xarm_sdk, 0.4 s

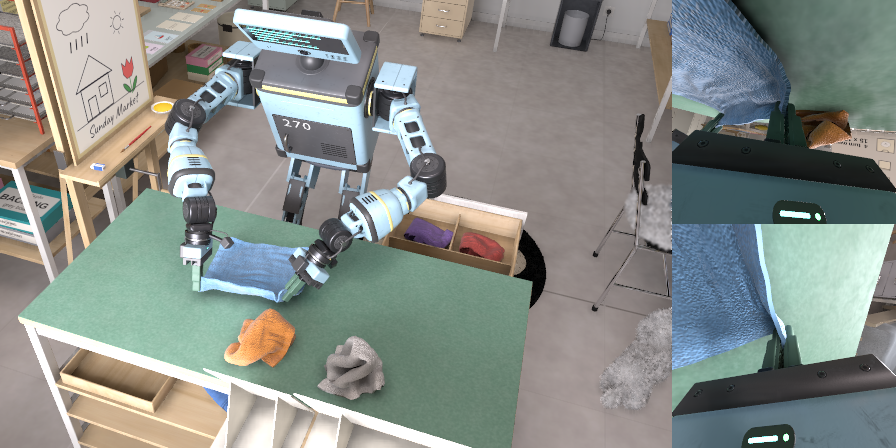R 735 -113 837, 41 8 -91, 89 17 42, 3. L 693 121 836, 52 -48 -71, 67 74 0, 3. Base. Camera 1787 541 2019, -75 -20 -63, -29 96 4
right.set_servo_cartesian([735.4, -113.1, 837.5, 155.3, 0.0, 100.6])
right.set_gripper_position(22)
left.set_servo_cartesian([692.8, 121.4, 835.8, 179.7, 45.0, 137.4])
left.set_gripper_position(24)
base.move(0.0, 0.0, 0.0)

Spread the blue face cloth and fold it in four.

right.set_servo_cartesian([744.5, -111.0, 833.2, 154.3, 0.1, 100.6])
right.set_gripper_position(0)
left.set_servo_cartesian([701.6, 122.4, 830.8, 179.8, 45.1, 137.9])
left.set_gripper_position(0)
